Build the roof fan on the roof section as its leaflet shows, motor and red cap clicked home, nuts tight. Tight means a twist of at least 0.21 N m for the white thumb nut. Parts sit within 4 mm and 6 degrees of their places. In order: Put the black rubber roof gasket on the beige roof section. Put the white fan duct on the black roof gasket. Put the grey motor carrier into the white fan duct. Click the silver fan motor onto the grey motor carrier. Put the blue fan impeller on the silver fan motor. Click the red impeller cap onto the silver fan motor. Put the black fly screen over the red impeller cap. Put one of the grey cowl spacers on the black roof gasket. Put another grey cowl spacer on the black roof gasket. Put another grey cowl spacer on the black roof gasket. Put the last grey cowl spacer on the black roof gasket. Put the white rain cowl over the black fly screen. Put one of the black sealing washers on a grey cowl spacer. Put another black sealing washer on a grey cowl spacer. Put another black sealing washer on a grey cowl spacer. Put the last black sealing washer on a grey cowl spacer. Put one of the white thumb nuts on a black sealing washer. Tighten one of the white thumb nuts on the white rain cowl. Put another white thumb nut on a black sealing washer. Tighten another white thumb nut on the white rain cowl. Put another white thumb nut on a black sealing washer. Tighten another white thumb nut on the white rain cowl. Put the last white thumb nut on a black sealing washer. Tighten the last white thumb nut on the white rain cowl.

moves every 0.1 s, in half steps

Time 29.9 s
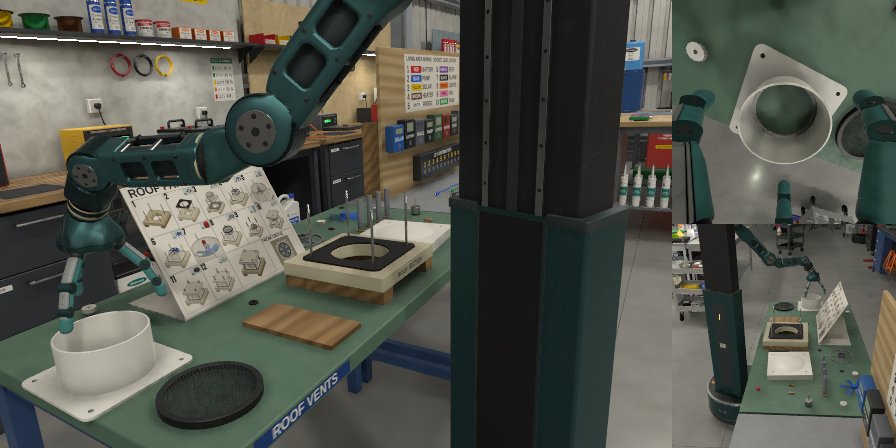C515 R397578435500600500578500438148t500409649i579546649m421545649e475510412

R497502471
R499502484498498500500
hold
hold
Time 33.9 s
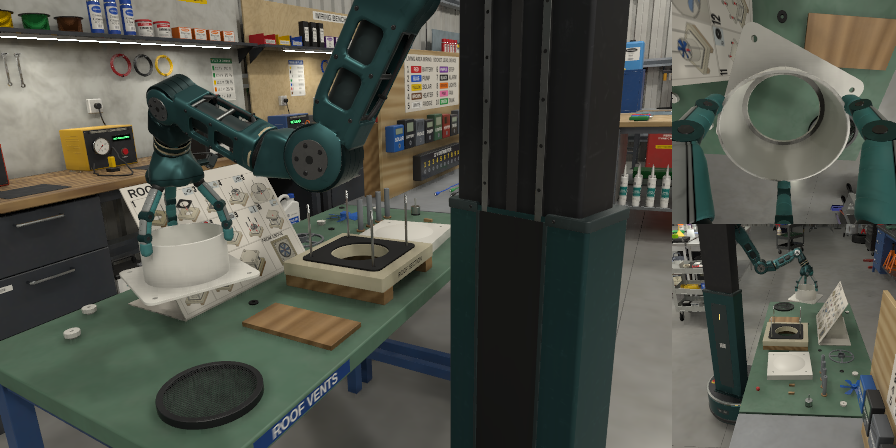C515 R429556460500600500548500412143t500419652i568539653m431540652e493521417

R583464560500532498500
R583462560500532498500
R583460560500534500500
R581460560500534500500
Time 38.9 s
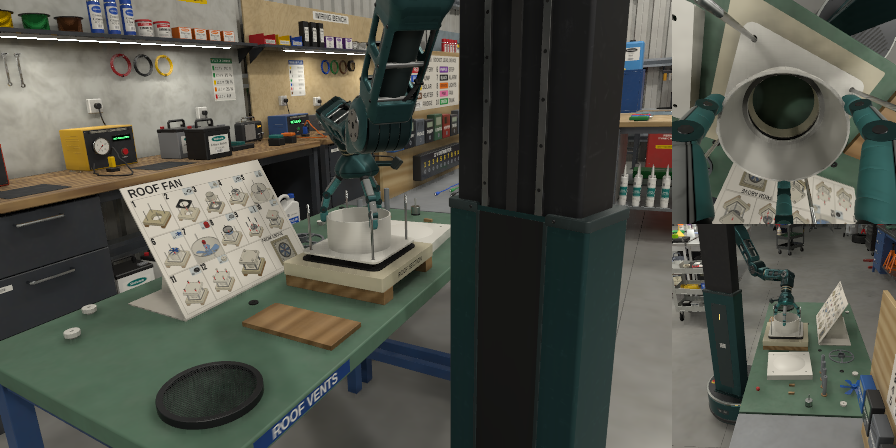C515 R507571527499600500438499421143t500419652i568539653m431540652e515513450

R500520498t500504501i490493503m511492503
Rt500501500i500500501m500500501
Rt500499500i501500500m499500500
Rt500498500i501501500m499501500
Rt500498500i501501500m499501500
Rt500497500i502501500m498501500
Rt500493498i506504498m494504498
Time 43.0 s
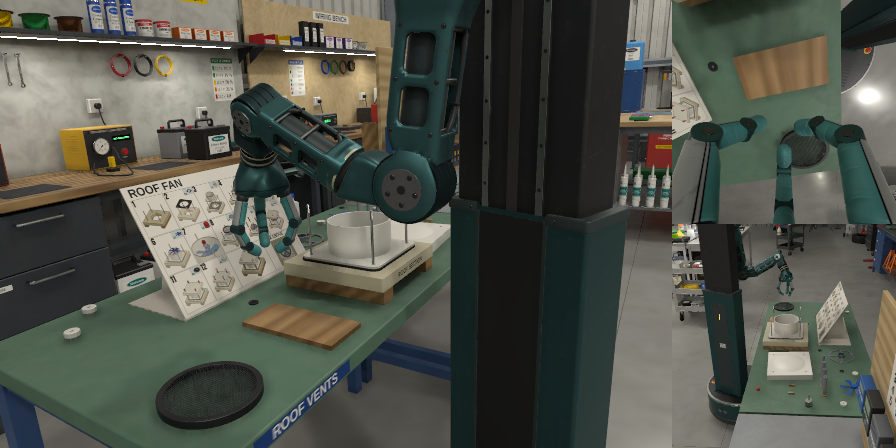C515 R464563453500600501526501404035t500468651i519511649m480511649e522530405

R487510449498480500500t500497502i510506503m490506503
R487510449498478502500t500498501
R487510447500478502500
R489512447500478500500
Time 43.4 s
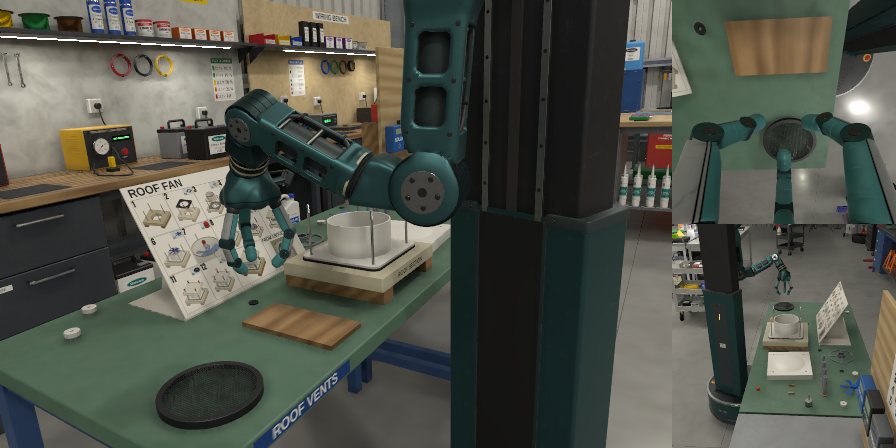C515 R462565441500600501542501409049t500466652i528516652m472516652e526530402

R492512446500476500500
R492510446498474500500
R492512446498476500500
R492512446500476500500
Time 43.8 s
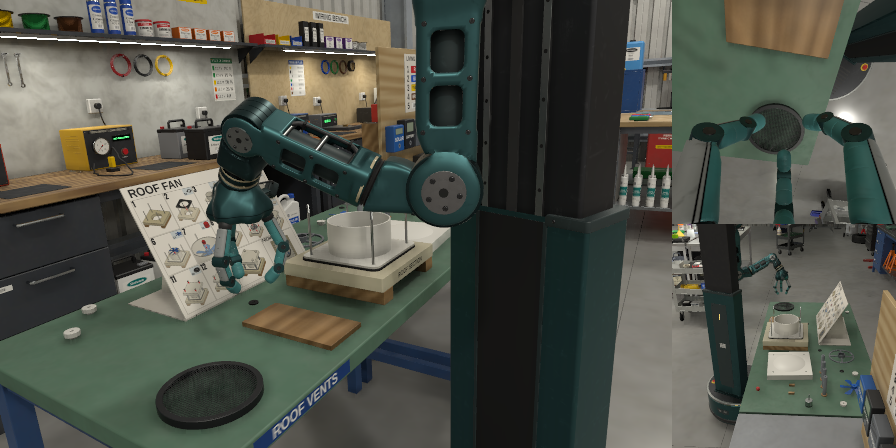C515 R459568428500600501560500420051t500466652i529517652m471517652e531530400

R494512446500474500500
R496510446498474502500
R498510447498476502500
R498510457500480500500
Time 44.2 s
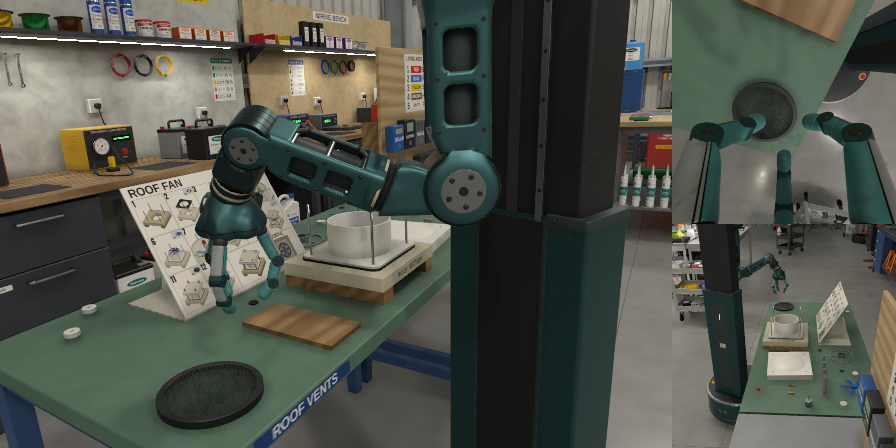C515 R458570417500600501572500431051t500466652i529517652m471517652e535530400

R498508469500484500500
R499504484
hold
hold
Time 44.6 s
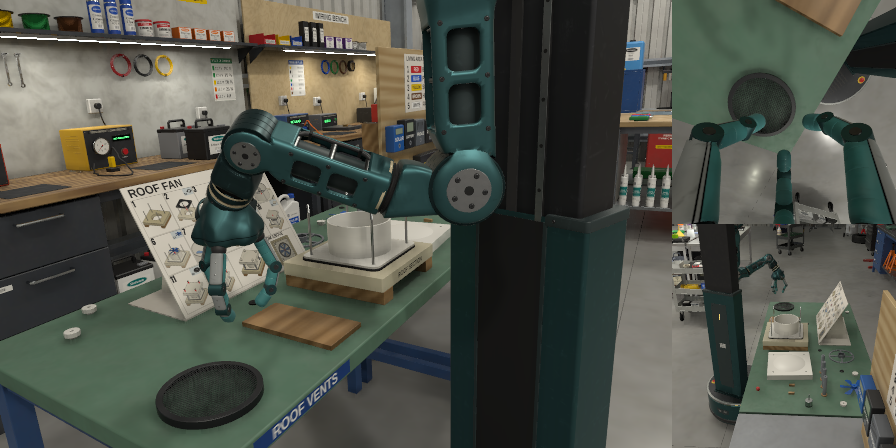C515 R458571413500600501577501436051t500466652i529517652m471517652e536530401

R500498502
R500494500
R500490500e500490500
R500490500e500486500
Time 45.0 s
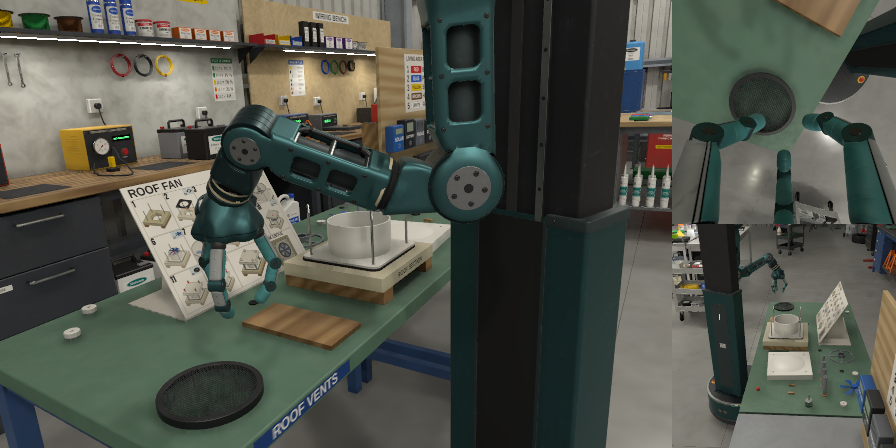C515 R458569413500600501577501436051t500466652i529517652m471517652e536530401

hold
hold
hold
hold
B498500500
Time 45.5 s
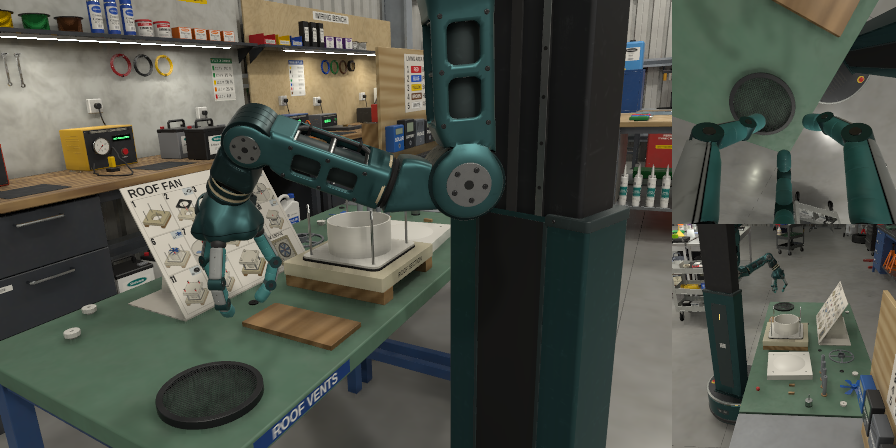C515 R458569413500600501577500436051t500466652i529517652m471517652e536529401

B493500500
B486500500
B479500500
B472500500
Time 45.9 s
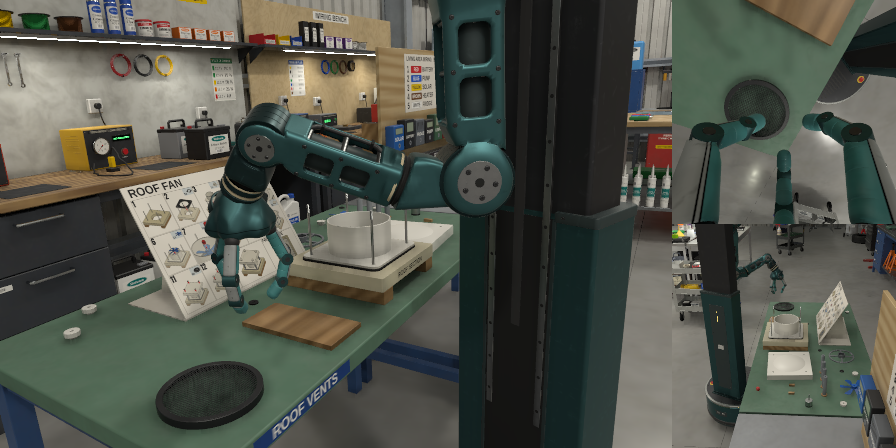C515 R462570416500600501577500436051t500466652i529517652m471517652e540529404

B465500499
B459500499
B453500499
B447500499
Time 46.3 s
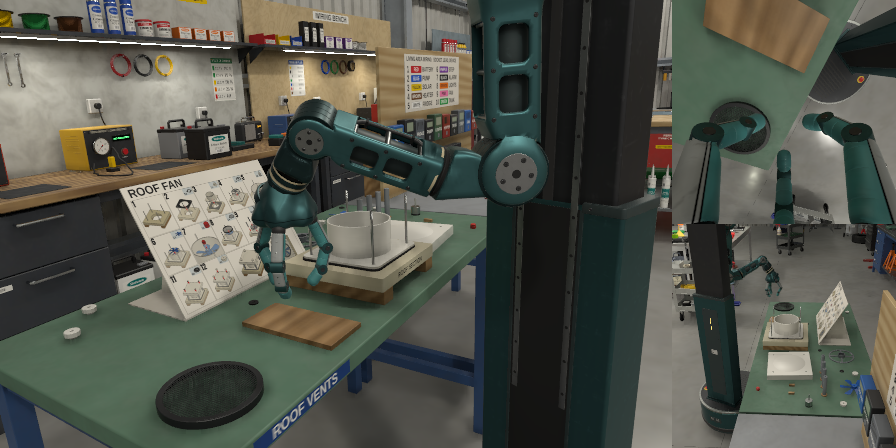C515 R479569429500600501577500436051t500466652i529517652m471517652e555529414

B442500499
B439500499
B435500499
B433500499
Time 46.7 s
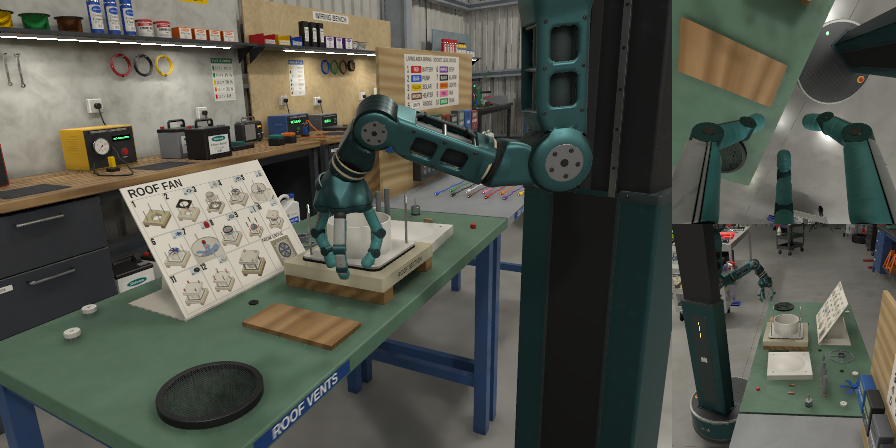C515 R502569445500600501577500436051t500466652i529517652m471517652e576529430

B431500499
B430500499
B429500499
B429500499
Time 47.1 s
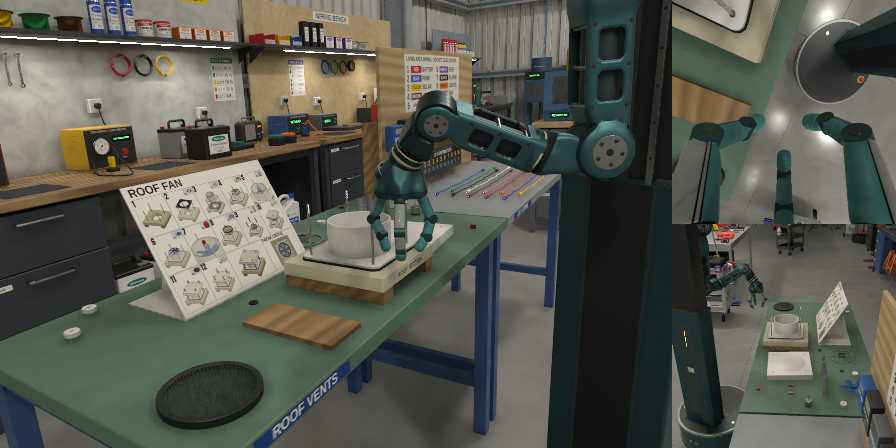C515 R524569461500600501577500436051t500466652i529517652m471517652e601529448

B430500499
B433500499
B435500499
B439500499
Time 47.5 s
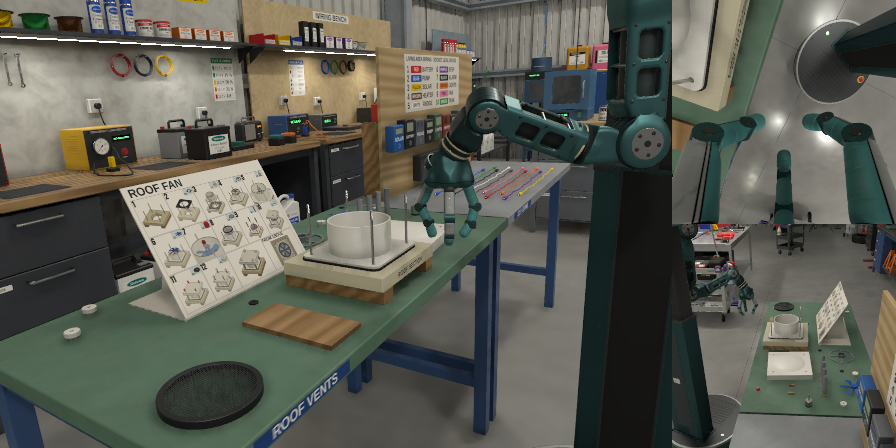C515 R551569481500600501576500436051t500466652i529517652m471517652e626529466

B442500499
B447500499
B452500499
B458500499
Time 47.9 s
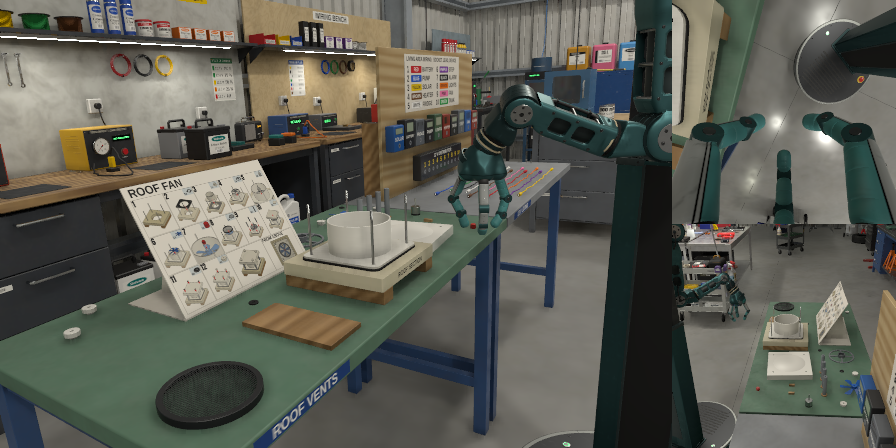C515 R568569493500600500576500435051t500466652i529517652m471517652e645529479

B465500499
B471500500
B478500500
B485500500
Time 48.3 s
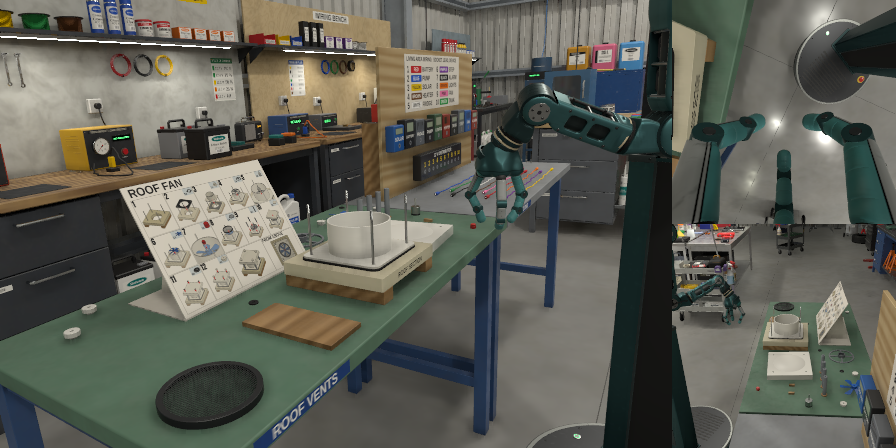C515 R579569501500600500576500435051t500466652i529517652m471517652e656529487

B493500500
B499500498
B501500492
B500500484
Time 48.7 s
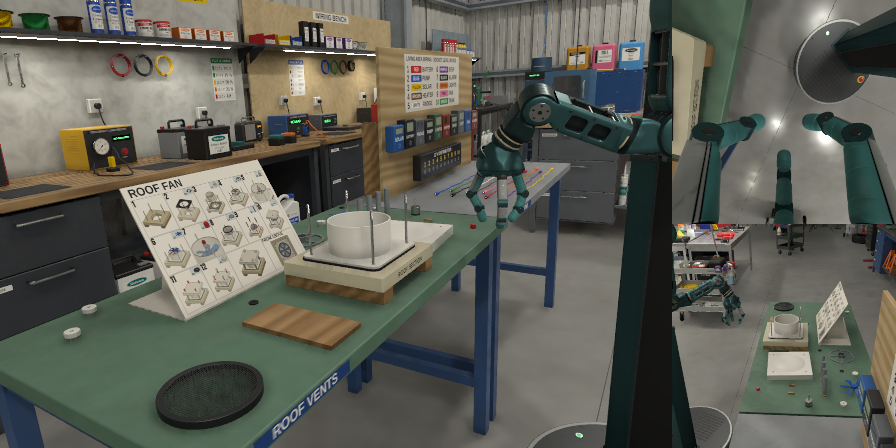C515 R580569503500600501576500434051t500466652i529517652m471517652e657529488

B500500475
B500500467
B500500459
R500500502 B500500452
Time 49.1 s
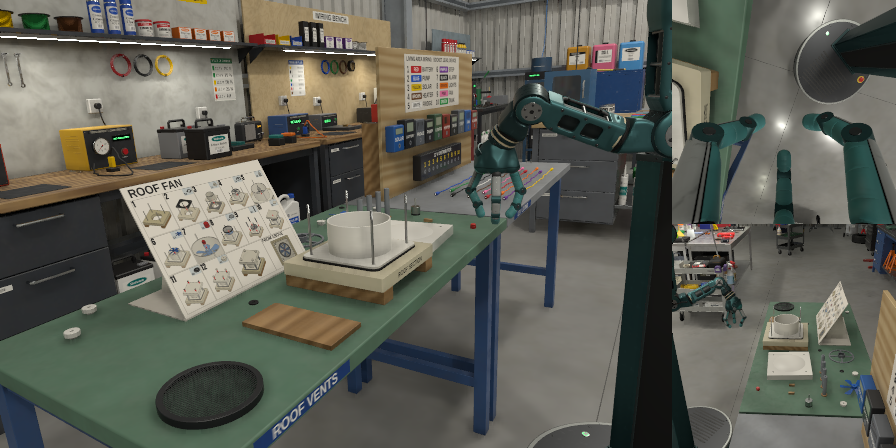C515 R581569513500600501568500426051t500466652i529517652m471517652e656529489

B500500446
B500500441
B500500435
B500500430
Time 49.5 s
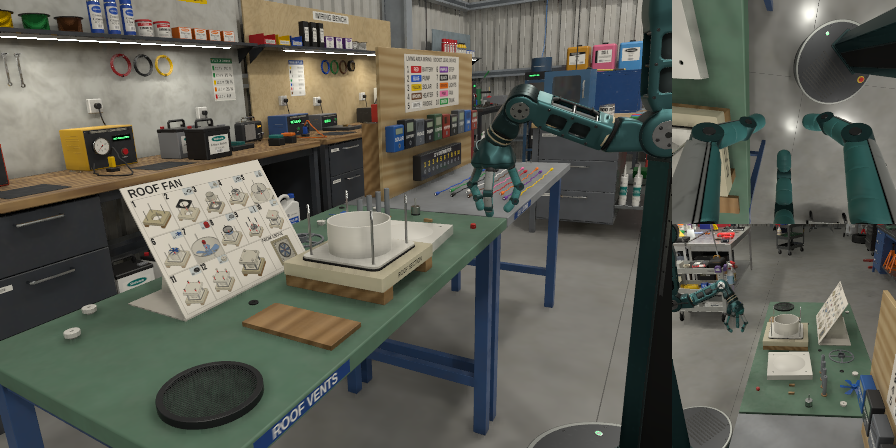C515 R585569529500600501553500415051t500466652i529517652m471517652e654529491

B500500426
B500500423
R500500500 B500500421
B500500419
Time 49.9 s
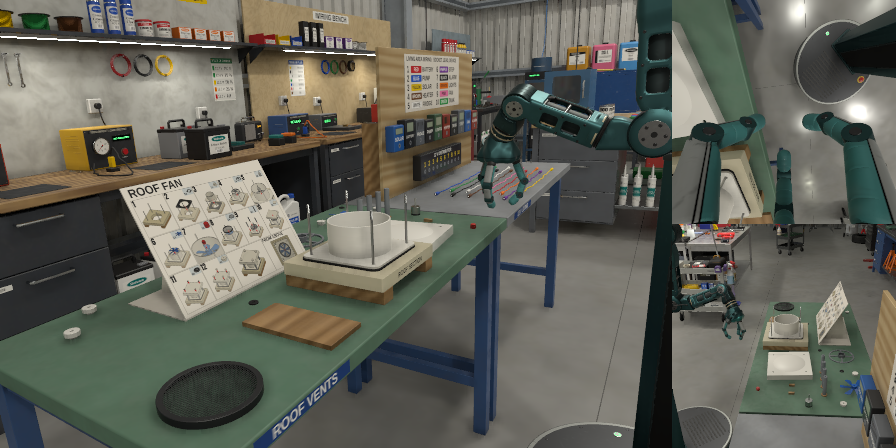C515 R594569547500600501531500405051t500466652i529517652m471517652e653529494

B500500418
B500500418
B500500419
B500500421
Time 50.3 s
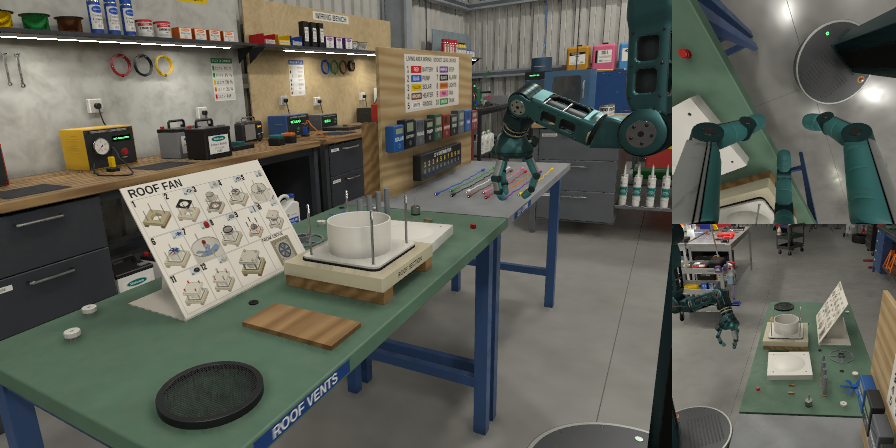C515 R608569564500600500506500400051t500466652i529517652m471517652e652529498

R500500500 B500500424
B500500427
B500500431
B500500436
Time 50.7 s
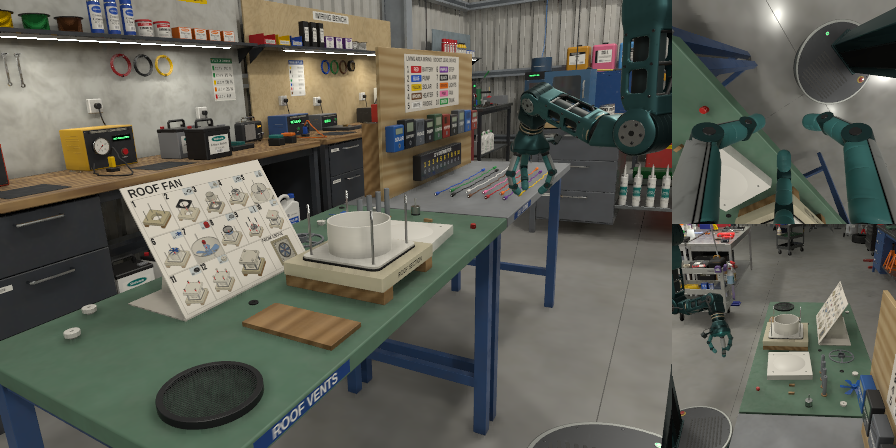C515 R624569575500600500484500401051t500466652i529517652m471517652e652529502

B500500442
B500500448
B500500455
B500500461
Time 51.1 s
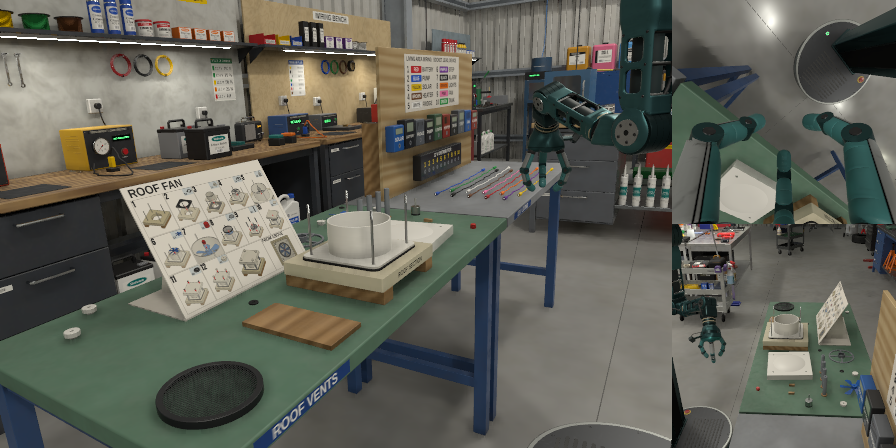C515 R635569581500600500471500404051t500466652i529517652m471517652e652529504

B500500469
R498500500 B500500477
B500500486
B500500493
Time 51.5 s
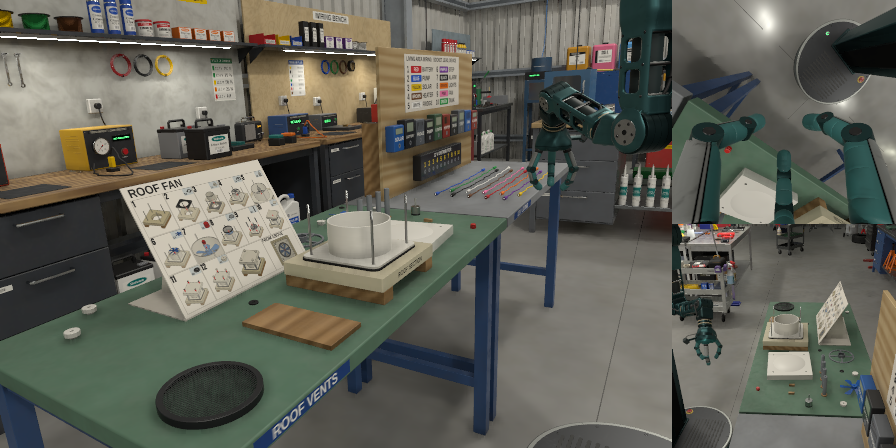C515 R641569583500600500464500407051t500466652i529517652m471517652e653529505

B503500499
B511500500
B520500501
B529500500
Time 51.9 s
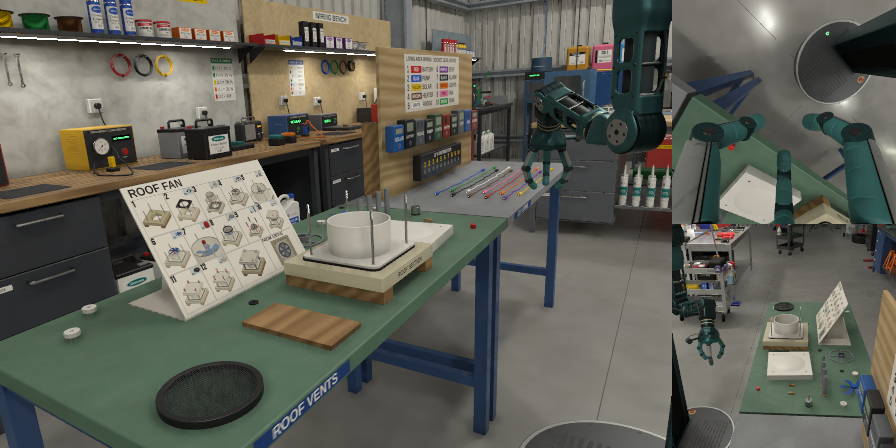C515 R637569586500600501463501407051t500466652i529517652m471517652e649529508

B538500500
B546500500
B552500500
B557500500
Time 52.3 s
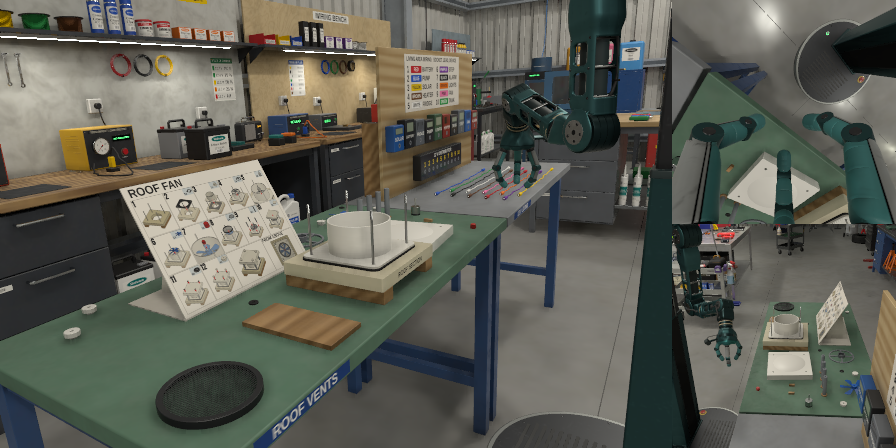C515 R619569599500600500463500407051t500466652i529517652m471517652e633529519

R498500500 B562500500
B566500499
B568500499
B569500499
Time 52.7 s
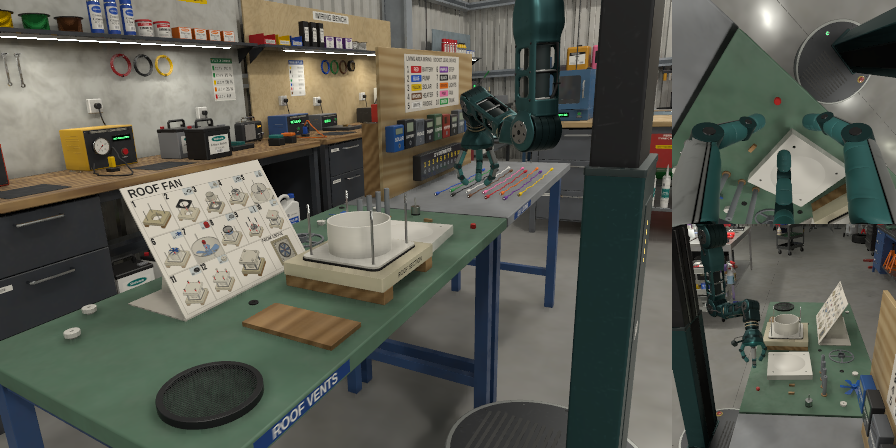C515 R598569614500600500463501407051t500466652i529517652m471517652e610529536

B568500500
B567500500
B564500499
B560500499
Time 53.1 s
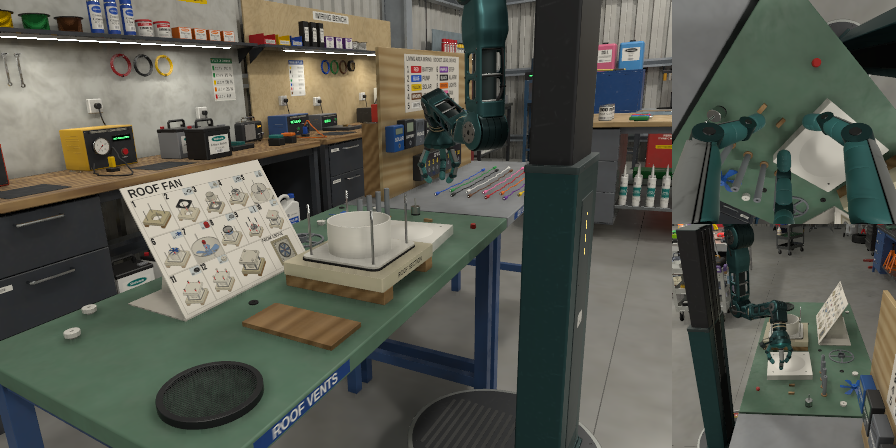C515 R572569633501600500463500407051t500466652i529517652m471517652e587529553

B555500500
B548500500
B541500500
B533500500
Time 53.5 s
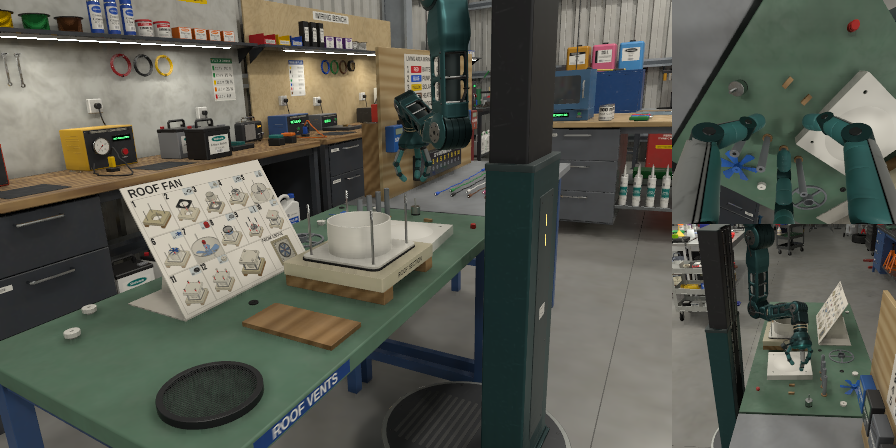C515 R555570645501600500463500407051t500466652i529517652m471517652e569529566

B525500500
B516500499
hold
hold
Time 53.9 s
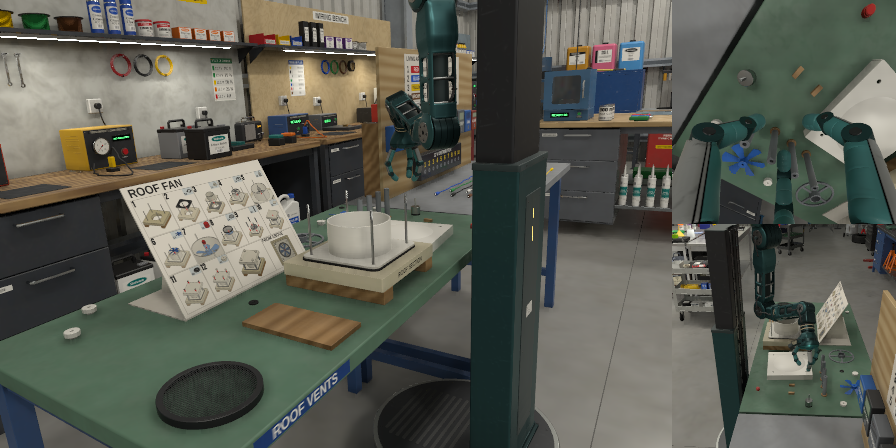C515 R551570649501600500463500407051t500466652i529517652m471517652e563529571

hold
hold
hold
hold
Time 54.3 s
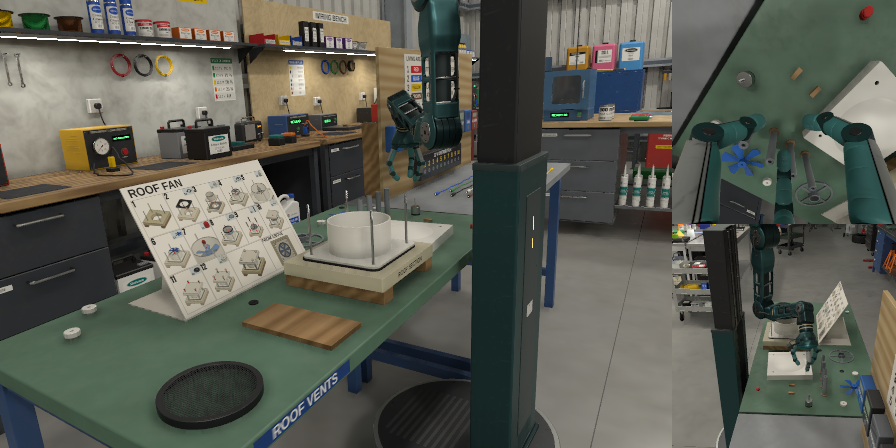C515 R551569648501600500463500407051t500466652i529517652m471517652e563529570

hold
hold
hold
hold
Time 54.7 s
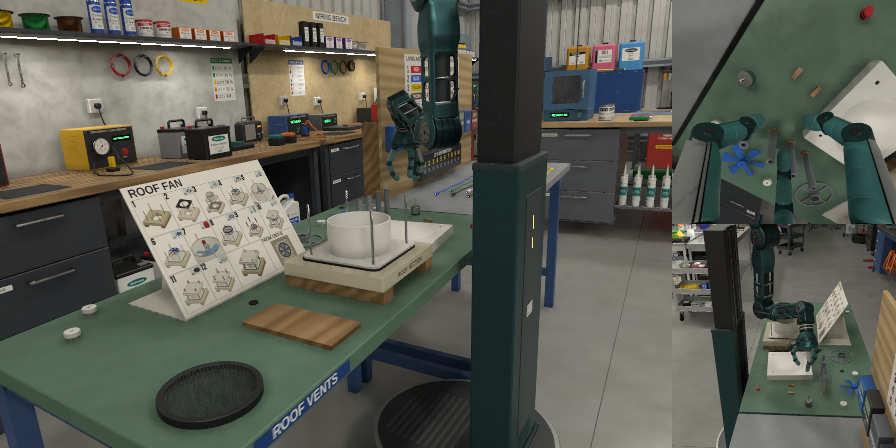C515 R551569648501600500463500407051t500466652i529517652m471517652e563529570

R481500490500496500500
R459502482500490500500
R438502472500484500500
R421504463500480500500
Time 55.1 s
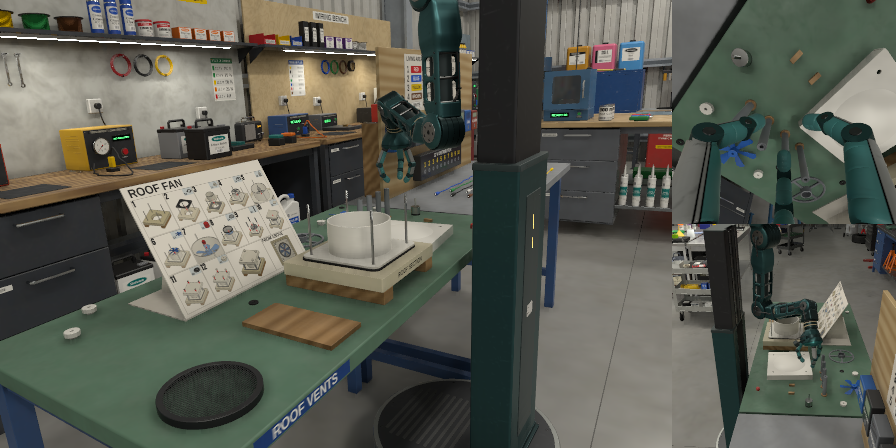C515 R541570644501600501471501404051t500466652i529517652m471517652e565528569

R412504457500476502500
R409504455498474502500
R404504456498474502500
R402504458500476502500
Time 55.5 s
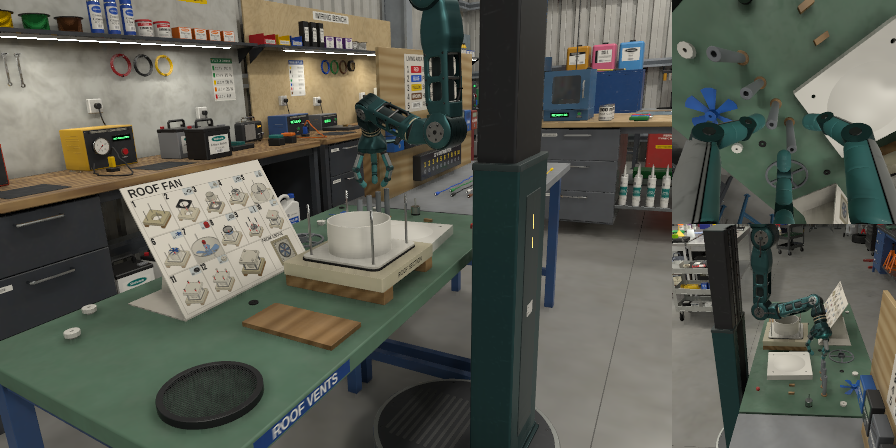C515 R523570635501600501488501401051t500466652i529517652m471517652e566528572

R402504456500476502500
R404504456498478502500
R406512456498480502500
R408520457498482502500
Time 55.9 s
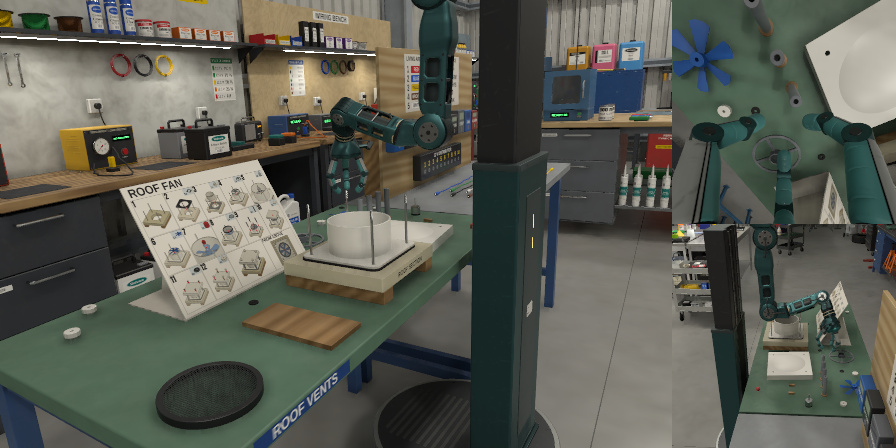C515 R500573624501600501506501400051t500466652i529517652m471517652e560529577

R410532459498486502500
R412542461498488502500
R413548462500490502500
R418548461500492502500
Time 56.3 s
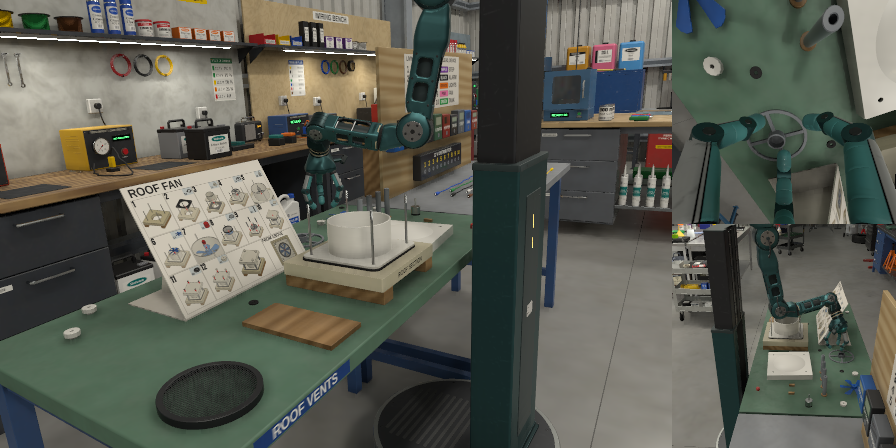C515 R480582615501600500515500401051t500466652i529517652m471517652e548528580

R421542463500494502500
R429538467500496502500
R446530474
R464520483498498502500
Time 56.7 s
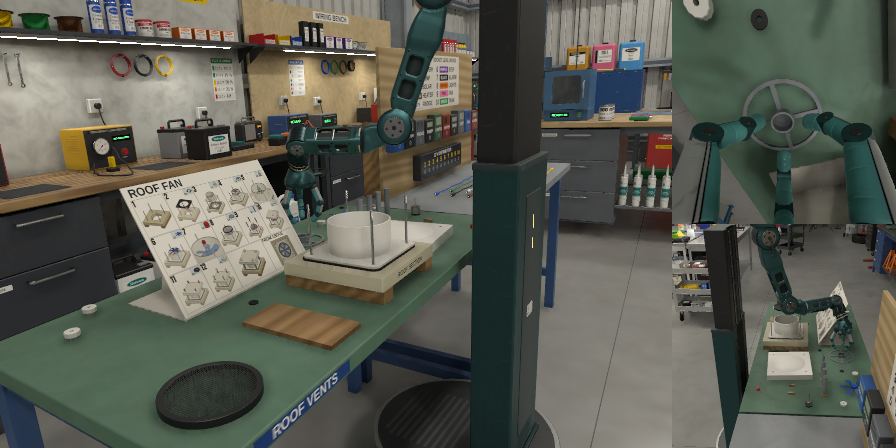C515 R467590609500600500518500402051t500466652i529517652m471517652e535525581

R483508493
hold
hold
hold
